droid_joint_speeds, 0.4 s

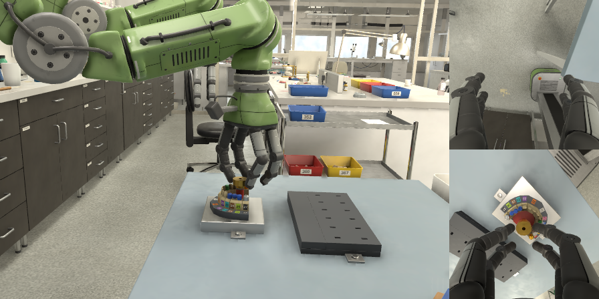R joints -12 7 24 73 132 131 17, 517 -105 76, 0 0 -100, -60 80 0, 29, tips 18 -22 147, 18 22 146, -18 22 146, -18 -23 147. L joints 20 -21 72 57 53 -139 123, 453 333 157, 0 0 -100, 0 -100 0, 126, tips 18 74 147, 18 -74 147, -18 -74 147, -18 74 147. Torso joints 845. Base. Camera 413 -821 298, 8 97 -24, 100 -8 2

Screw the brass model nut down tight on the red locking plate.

[-0.05, -0.23, 0.30, -0.08, 0.02, -0.04, -2.15, 0.77, 0.000, 0.000, 0.000, 0.000, 0.000, 0.000, 0.000, 0.000, 0.000, 0.000, 0.000, 0.000, 0.00, 0.00, 0.00, 0.00, 0.00, 0.00, 0.00, 0.00, 0.000, 0.000, 0.000, 0.000, 0.000, 0.000, 0.000, 0.000, 0.000, 0.000, 0.000, 0.000, 0.000, 0.000, 0.000, 0.000]
